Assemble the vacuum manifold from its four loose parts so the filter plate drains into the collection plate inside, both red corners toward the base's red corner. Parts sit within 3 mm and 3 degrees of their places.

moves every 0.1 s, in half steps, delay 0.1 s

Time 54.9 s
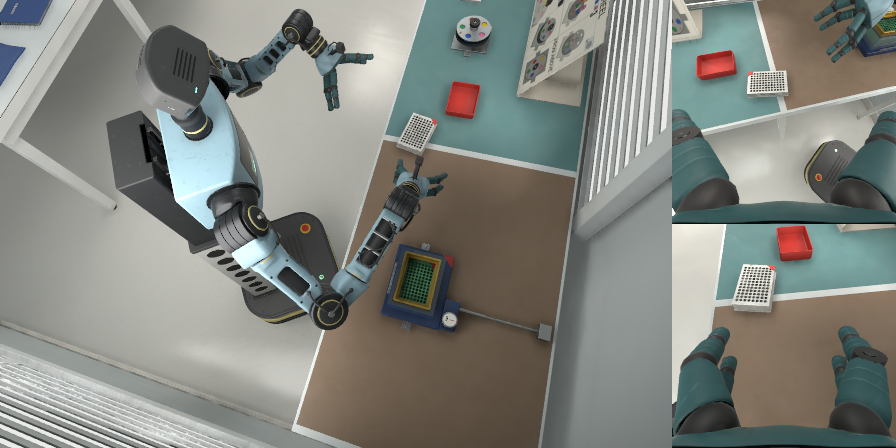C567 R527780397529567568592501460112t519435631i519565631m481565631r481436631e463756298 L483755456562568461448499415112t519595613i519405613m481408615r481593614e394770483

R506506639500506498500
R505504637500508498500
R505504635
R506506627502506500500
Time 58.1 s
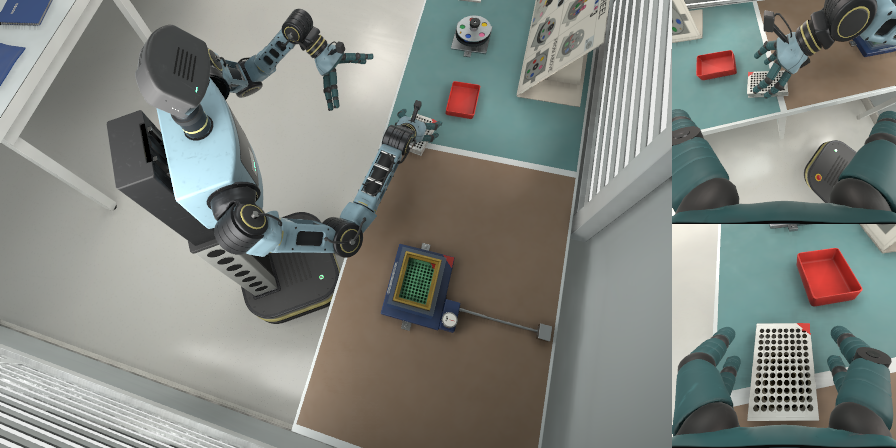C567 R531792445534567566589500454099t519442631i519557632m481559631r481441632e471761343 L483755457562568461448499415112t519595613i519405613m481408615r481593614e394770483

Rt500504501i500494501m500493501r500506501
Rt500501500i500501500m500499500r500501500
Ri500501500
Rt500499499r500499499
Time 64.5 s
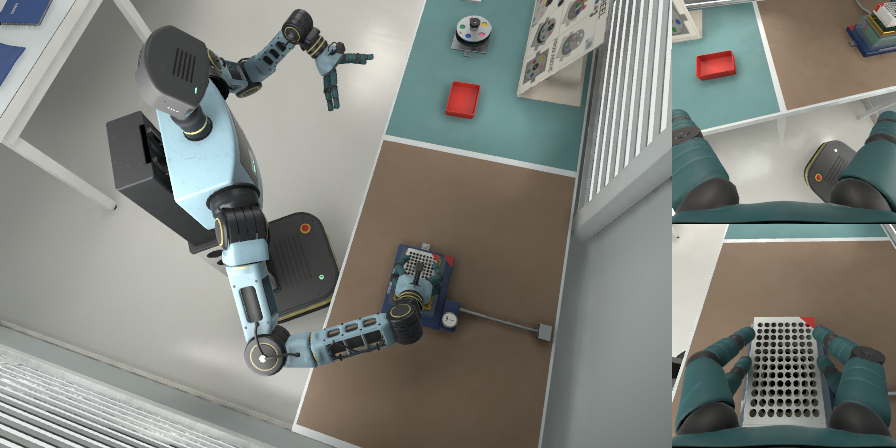C567 R522775324522566572595500470059t519462631i519538631m481545631r481455631e434743273 L483755456562568461448499415112t519595613i519405613m481408615r481593614e393770483

hold
hold
R498498500
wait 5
R498498502
hold
hold
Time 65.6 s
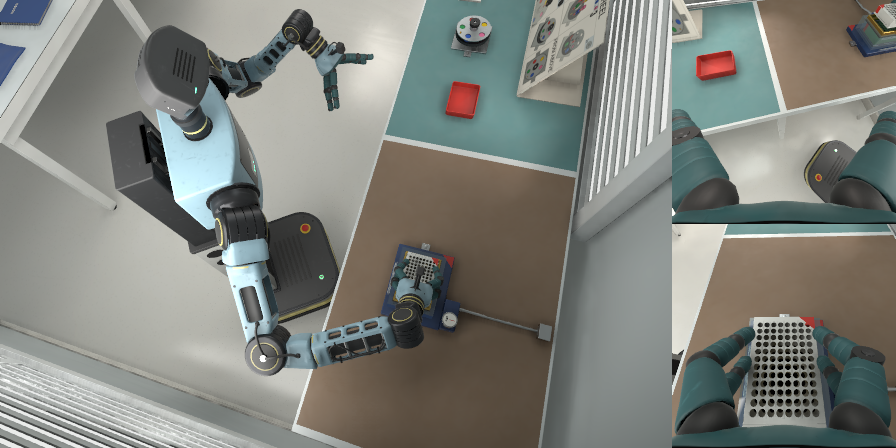C567 R522776322521567571596501471059t519462631i519538631m481545631r481455631e434743273 L483755456562568461448499415112t519595613i519405613m481408615r481593614e393770483

R496498503
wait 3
R498502500500500498500
R498506500
R498510500
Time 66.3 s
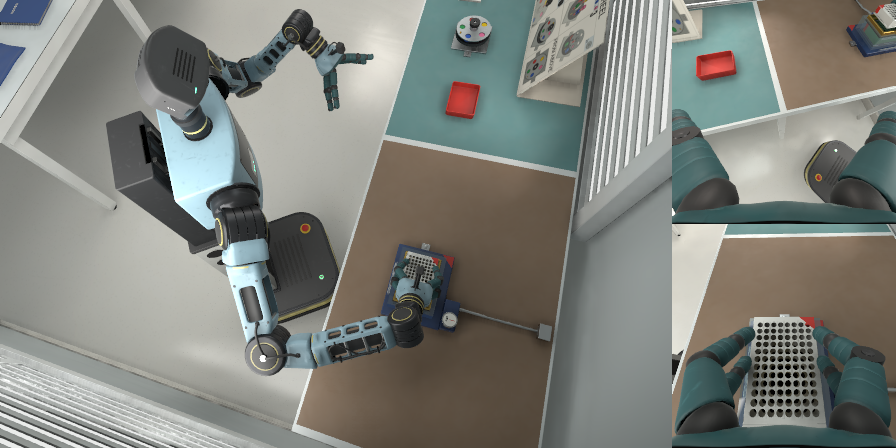C567 R522776322521567571596501471059t519462631i519538631m481545631r481455631e434743273 L483755456562568461448499415112t519595613i519405613m481408615r481593614e393770483

R498514500500500498500
R496516501
R496516501
R496512501
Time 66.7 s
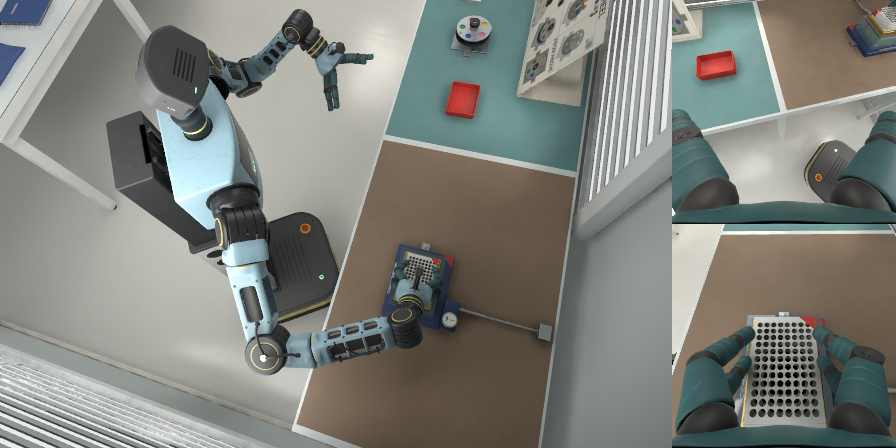C567 R522779322522567571596500471059t519462631i519538631m481545631r481455631e434744273 L483755456562568461448499415112t519595613i519405613m481408615r481593614e393770483

R498510500
hold
hold
hold
hold
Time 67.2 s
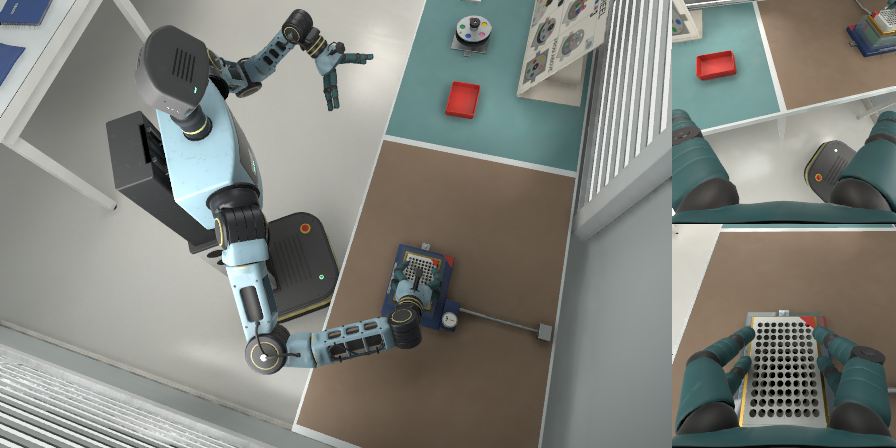C567 R521780322522567571596500471059t519462631i519538631m481545631r481455631e434744273 L483755456562568461448499415112t519595613i519405613m481408615r481593614e393770483

R498500500t500486500i500514500m500464496r500536496
R496498499t500474500i500526500m500476505r500524505
R495498497t500466495i500534495m500491506r500509506
Rm500496505r500505505
Rm500502502r500498502
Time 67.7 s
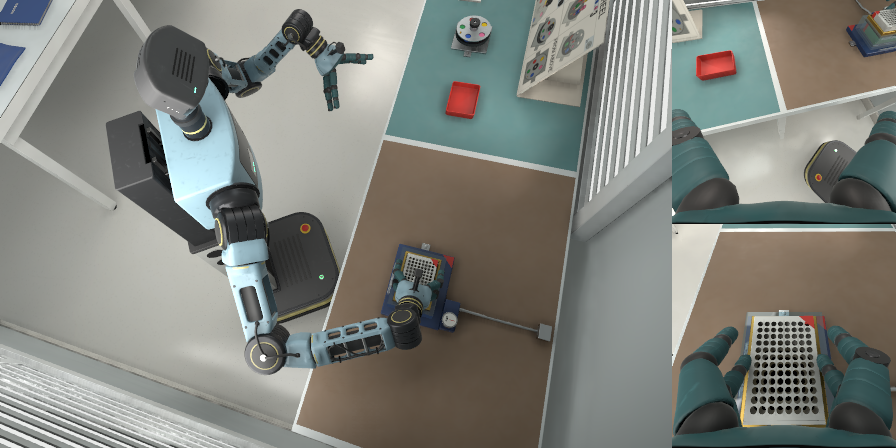C567 R521780322522567571596500471105t519438631i519559631m481546635r481454635e433744273 L483755456562568461448499415112t519595613i519405613m481408615r481593614e393770483

R498502500m500506500r500493500
Rm500511498r500488498
Rm500517495r500485496
Rm500520492r500482493
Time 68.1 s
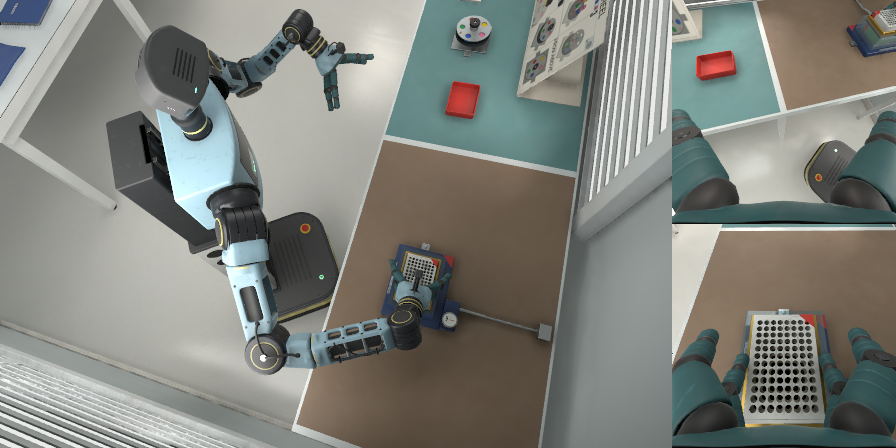C567 R521780322522567571596500471112t519426627i519573627m481552636r481448636e433744273 L483755456562568461448499415112t519595613i519405613m481408615r481593614e394770483

Rm500516492r500484492
R498492502m500511494r500488494
R498482502r500493496e501490494
R494464501e499486492
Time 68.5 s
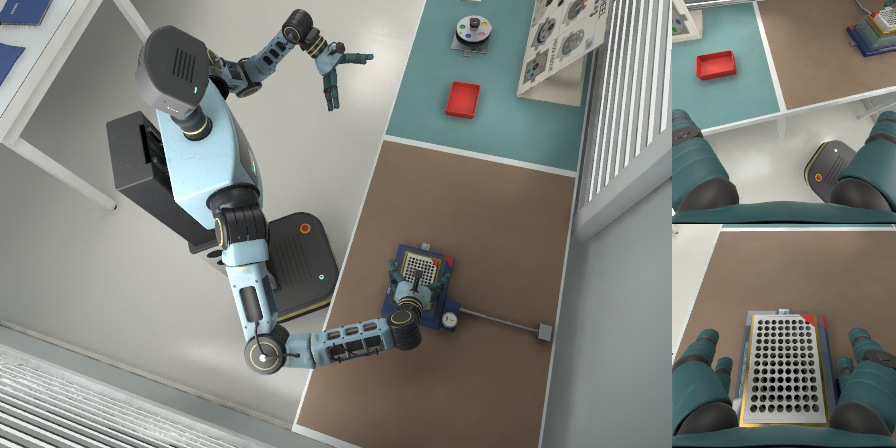C567 R521780322522567571596500471112t519426627i519574626m481571628r481429629e433744273 L483755456562568461448499415112t519595613i519405613m481408615r481593614e393770483

R490444502
R480428503
R466420505
R450422506
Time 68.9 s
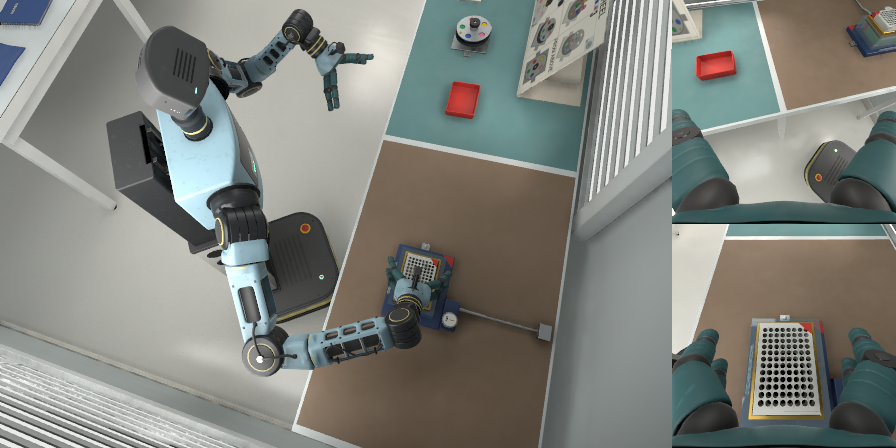C567 R520772322522567571596500471112t519426627i519574626m481574627r481426627e432742272 L483755456562568461448499415112t519595613i519405613m481408615r481593614e394770483

R438426508
R434434508
R436442508
R447452508
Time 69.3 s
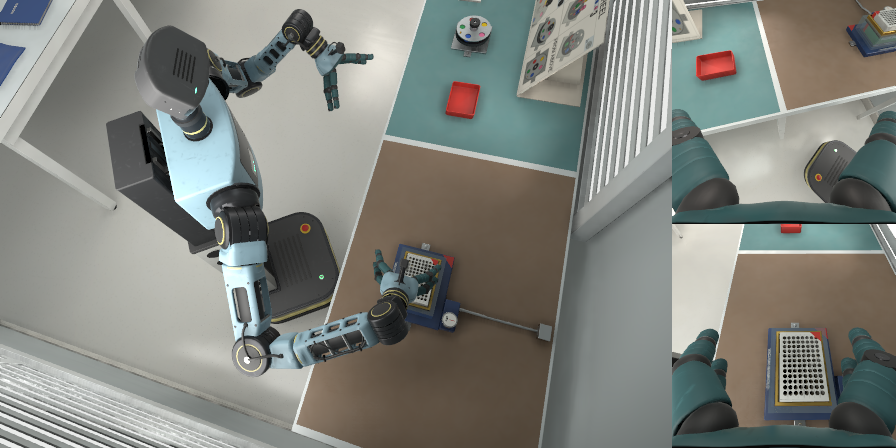C567 R512760323523567571595499470112t519426627i519574626m481574627r481426627e426744272 L483755456562568461448499415112t519595613i519405613m481408615r481593614e394770483

R460466506
R474478504
R486488502
hold
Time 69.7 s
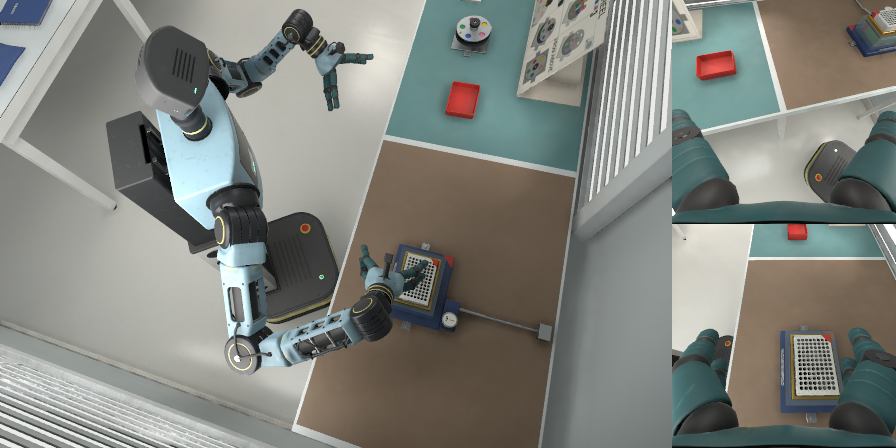C567 R504753323523567571595499470112t519426627i519574626m481574627r481426627e422746273 L483755456562568461448499415112t519595613i519405613m481408615r481593614e394770483

hold
hold
hold
hold
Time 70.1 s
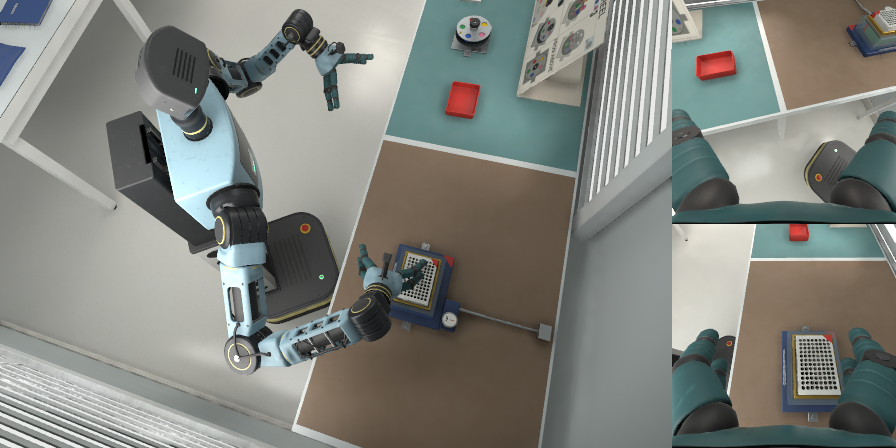C567 R504753324522567571596500471112t519426627i519574626m481574627r481426627e422746273 L483755456562568461448499415112t519595613i519405613m481408615r481593614e394770483

hold
hold
hold
hold
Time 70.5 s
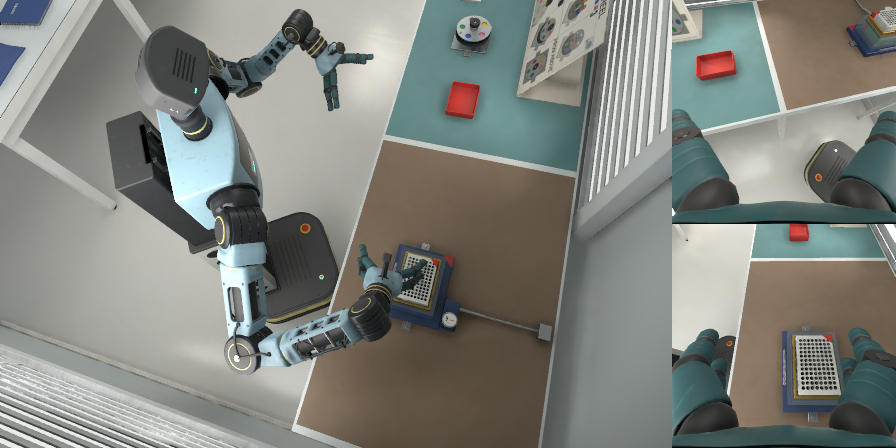C567 R504753324522567571596500471112t519426627i519574626m481574627r481426627e422746273 L483755456562568461448499415112t519595613i519405613m481408615r481593614e394770483

done
